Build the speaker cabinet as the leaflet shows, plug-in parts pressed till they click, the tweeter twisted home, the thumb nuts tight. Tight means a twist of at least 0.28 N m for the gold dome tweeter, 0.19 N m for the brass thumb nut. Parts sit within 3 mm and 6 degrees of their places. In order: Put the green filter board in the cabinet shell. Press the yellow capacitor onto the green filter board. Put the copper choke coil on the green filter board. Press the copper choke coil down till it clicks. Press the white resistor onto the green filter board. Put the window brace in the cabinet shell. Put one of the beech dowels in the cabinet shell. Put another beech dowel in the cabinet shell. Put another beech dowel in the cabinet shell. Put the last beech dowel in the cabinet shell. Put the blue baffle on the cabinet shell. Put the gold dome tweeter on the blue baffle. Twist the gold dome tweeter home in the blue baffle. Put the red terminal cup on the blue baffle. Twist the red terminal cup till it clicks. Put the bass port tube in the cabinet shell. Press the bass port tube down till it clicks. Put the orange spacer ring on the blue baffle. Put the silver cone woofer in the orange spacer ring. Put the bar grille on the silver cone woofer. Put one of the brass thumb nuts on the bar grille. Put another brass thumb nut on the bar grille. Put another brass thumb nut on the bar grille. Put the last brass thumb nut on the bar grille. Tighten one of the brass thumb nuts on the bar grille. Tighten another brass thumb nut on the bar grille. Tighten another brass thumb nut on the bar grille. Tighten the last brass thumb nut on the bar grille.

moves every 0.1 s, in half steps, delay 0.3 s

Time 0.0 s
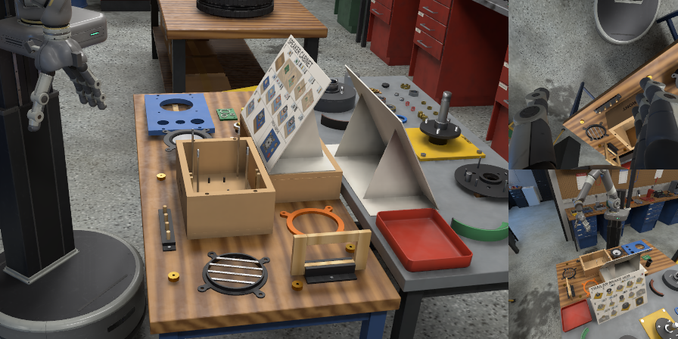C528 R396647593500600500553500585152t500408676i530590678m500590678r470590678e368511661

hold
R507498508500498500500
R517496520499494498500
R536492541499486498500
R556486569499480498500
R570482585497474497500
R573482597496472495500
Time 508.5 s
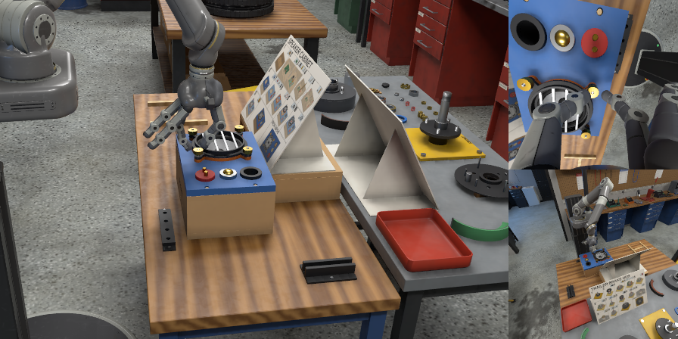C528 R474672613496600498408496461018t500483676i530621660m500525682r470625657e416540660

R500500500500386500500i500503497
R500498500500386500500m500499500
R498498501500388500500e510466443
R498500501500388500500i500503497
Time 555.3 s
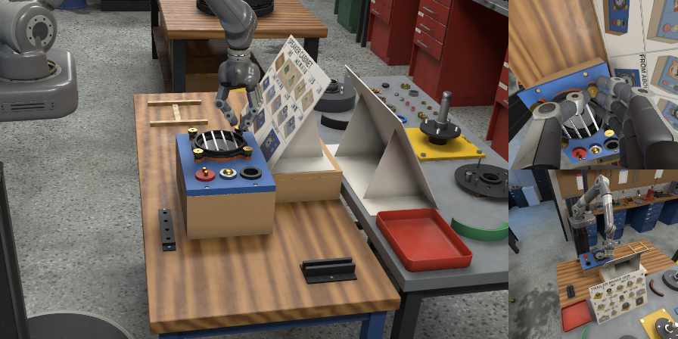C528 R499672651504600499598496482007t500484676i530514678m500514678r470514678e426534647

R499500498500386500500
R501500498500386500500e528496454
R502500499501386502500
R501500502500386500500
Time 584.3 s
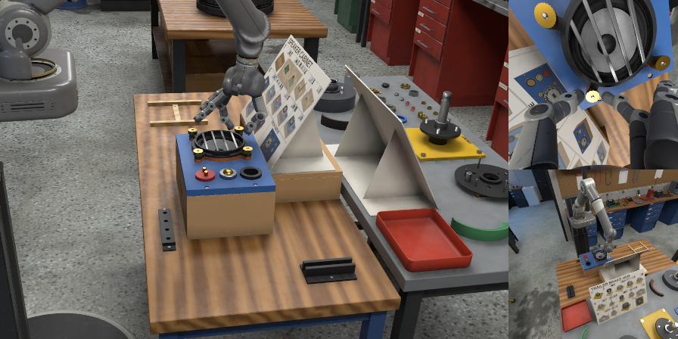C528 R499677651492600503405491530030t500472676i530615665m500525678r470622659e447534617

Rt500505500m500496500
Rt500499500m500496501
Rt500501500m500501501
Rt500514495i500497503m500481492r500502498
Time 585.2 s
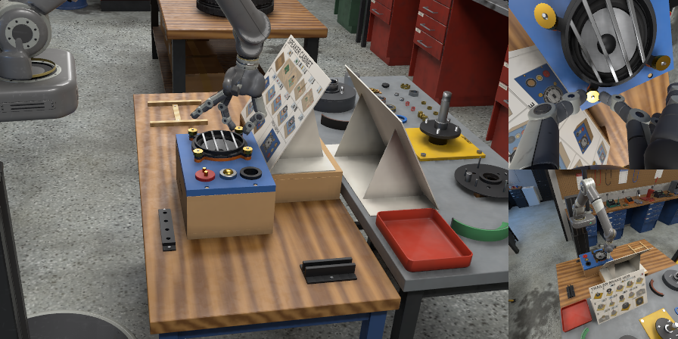C528 R499677651492600503405491531019t500477676i530622659m500519677r470619662e448534617

R498498501500546500500i500492505r500499500
R498502501500528500500i500492505r500502499
Rt500525487i500492505m500458472
Ri500492505m500457471r500496502
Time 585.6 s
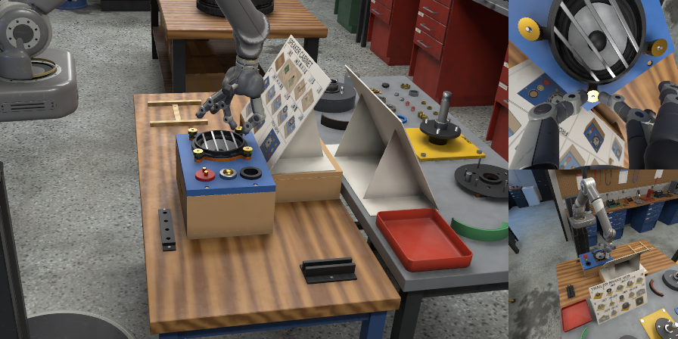C528 R499677651492600504414491550016t500479675i530614665m500518676r470608670e446533618

Ri500492505r500498501
Ri500492504r500498501
Rr500496502
R500510500501502502500
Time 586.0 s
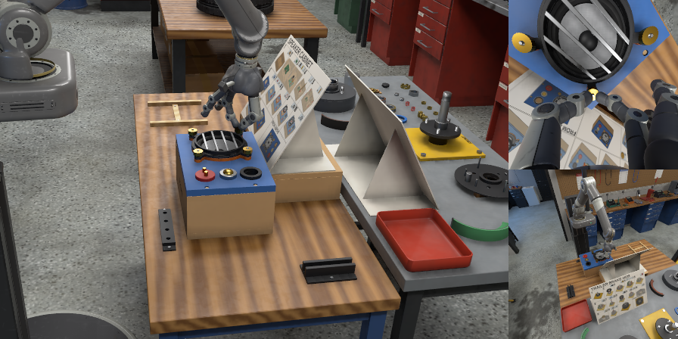C528 R499676651494600506423492564003t500487672i530604672m500514676r470608670e445532619

R500512500501516502500i500498501
R500512500500530500500r500496502
R498512501500534500500
R500512500501532502500e496502516
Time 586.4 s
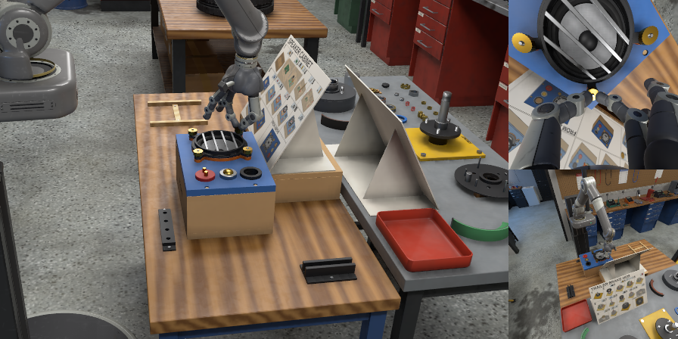C528 R499676651494600505423492564003t500487672i530596676m500514676r470604672e445532619

R500512500501520502500t500525486r500497501e498504513
Re504506505
hold
Rr500497501
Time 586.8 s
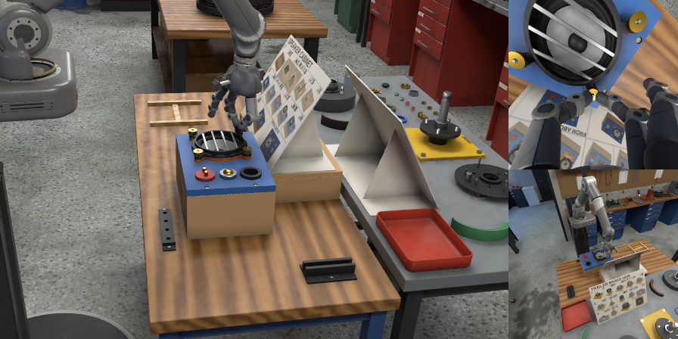C528 R499676651496600507441492581003t500487672i530595676m500514676r470599675e444532621

R500512500501502502500
R500512500501516502500
R500512500500528500500
R500512500500520500500
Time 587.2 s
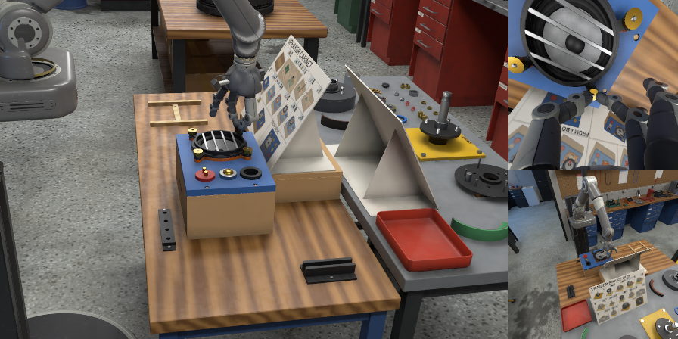C528 R499676651496600507444492582003t500487672i530595676m500514676r470596676e443532621

hold
hold
R500510500t500524487
Rt500516492i500507496m500468481r500508496
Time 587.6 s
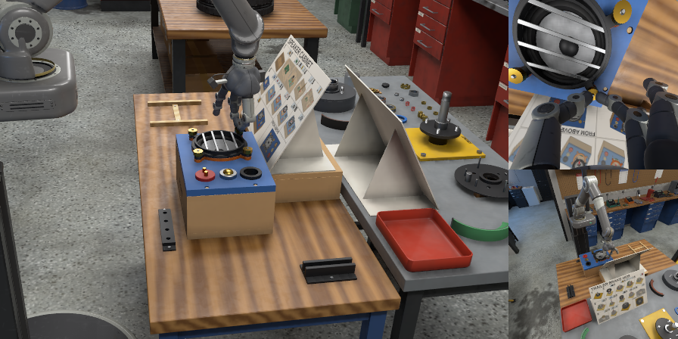C528 R499676651497600508456492589003t500487672i530595676m500514676r470595676e442531622

Rt500499500i500517491m500491495r500520489
R500510500501494502500t500486504i500521487m500510502r500522487
R500510500501470502500t500483505i500519487m500513503r500520487
R500510500500444500500t500481505i500514489m500516503r500514489
R501512498500432500500t500480506i500510492m500508502
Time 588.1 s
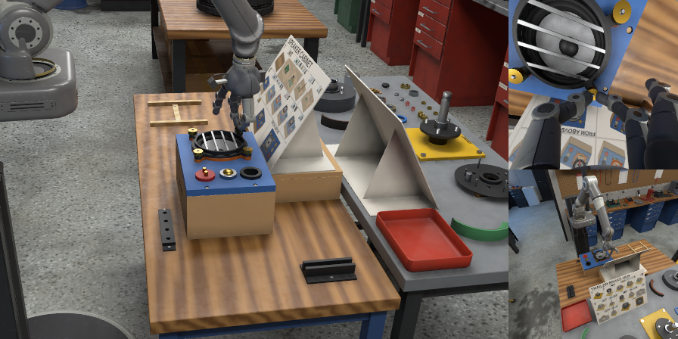C528 R499676651497600508456492589003t500487672i530598675m500514676r470598675e442531622

R502512499501428502500t500481505m500502500
R502502499500428500500t500493502m500499500
R499498498500436500500t500502500
R498500501500462500500t500506499m500499500
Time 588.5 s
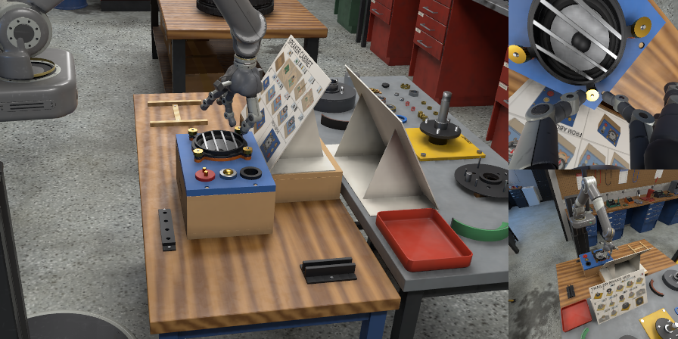C528 R499677651494600506428492569032t500473675i530622659m500527678r470623658e445533620

hold
R500500500500498500500t500504499
hold
hold
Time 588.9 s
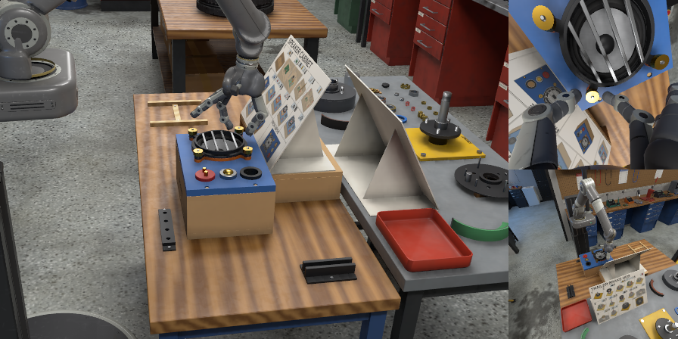C528 R499677651492600503405491531036t500468677i530624657m500527678r470625657e448534616

hold
hold
R500502500
R500504500
hold
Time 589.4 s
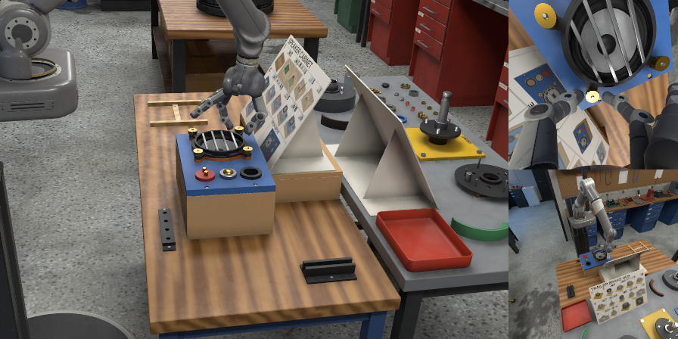C528 R499677651492600503405491530032t500471676i530624657m500526678r470625657e448534616

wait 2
Rt500506500m500495500
hold
Rm500495500
Rt500501500m500494500
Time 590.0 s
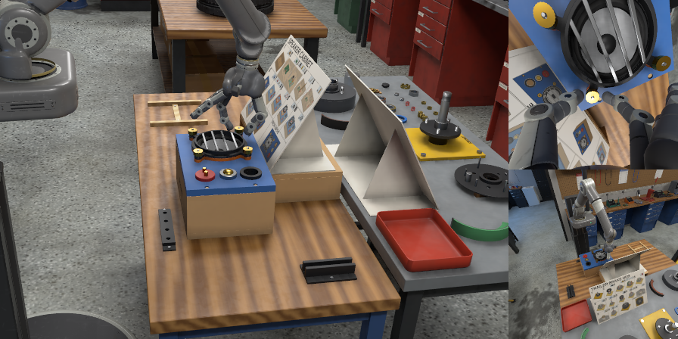C528 R499678651492600503405491530032t500471676i530624657m500526678r470625657e448535616

Rm500495500
Rt500507498m500491497r500499501
Rt500522491i500495505m500471486r500494505
Rt500534483i500493506m500455472r500493506
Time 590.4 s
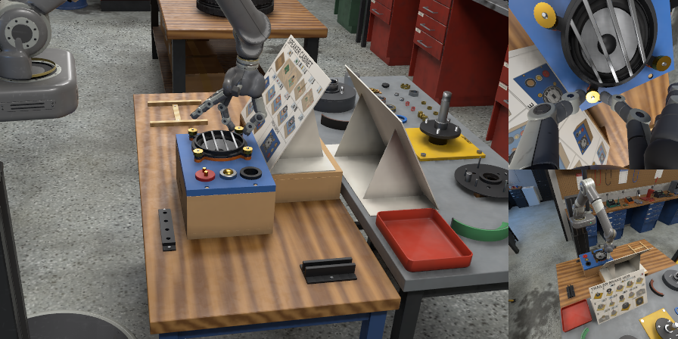C528 R499678651492600503405491530022t500475676i530624657m500520679r470625657e448535616

R500500500500512500500t500537480i500493506m500450467r500493506e495498510
R500498500500532500500i500492506m500450467r500492506
R500498500500544500500i500492506r500492506
R500498500500550500500t500535482i500492506r500492506
R500498500500538500500i500492505r500492505
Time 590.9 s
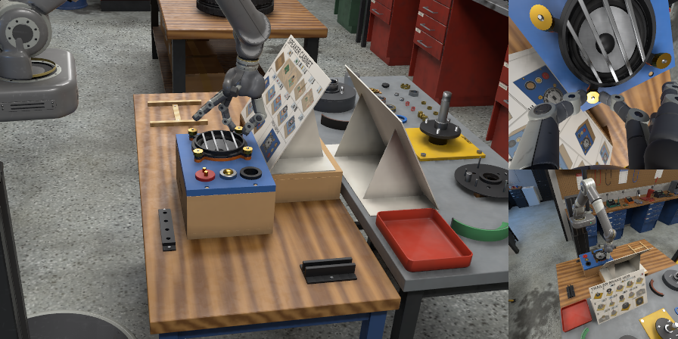C528 R499678651492600503408491537017t500478675i530618663m500519677r470618663e448534617

R498498501500518500500i500492505r500492505
Rr500493504
Ri500493504r500493504
hold
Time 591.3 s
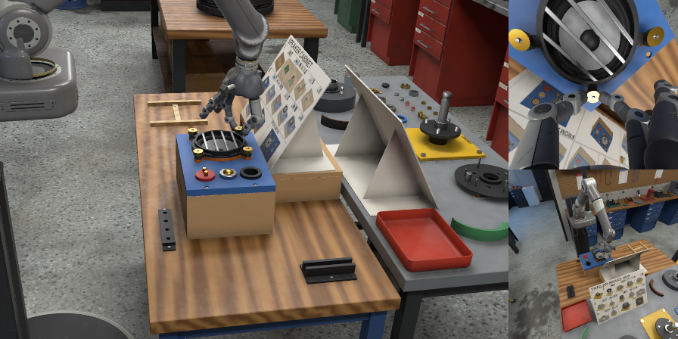C528 R499678651493600505422491562017t500479675i530608670m500519678r470608670e446534619

R497498497500508500500r500495502
R497498497500522500500
R494498495500530500500i500498501r500497501
R494498495500532500500r500496502
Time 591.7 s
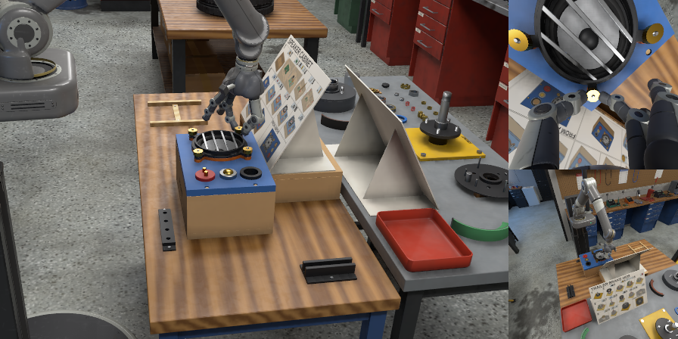C528 R500678652494600506424491564017t500479675i530601674m500519678r470601674e446534619

R494498495499524502500
R493498496499512502500
hold
hold
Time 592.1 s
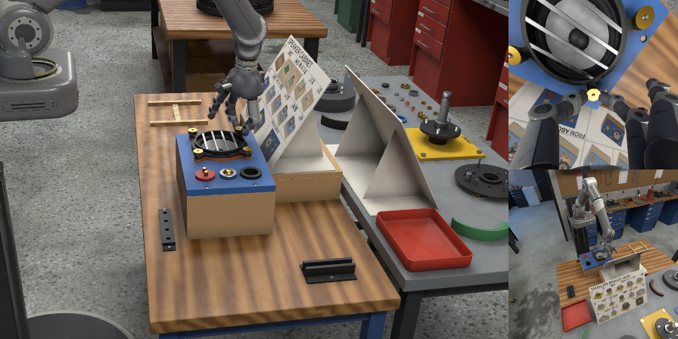C528 R500678652495600507438492578016t500479675i530599675m500518677r470596676e445533620

Rt500526488i500499500m500460477
R493496496t500509497m500485495
Rt500499500i500501500m500501500
R493498496500498500500t500498500i500501500m500502500
R494500495500478500500t500498499m500503499
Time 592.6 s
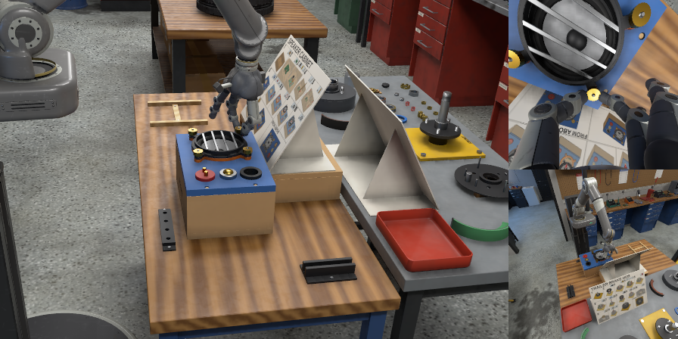C528 R500678652495600507440491580016t500479675i530598675m500519678r470594677e445533621

R495500497500454500500t500497499m500503499
R498500501500444500500
R500500500500448500500m500502500e507508496
R500500500498468501500
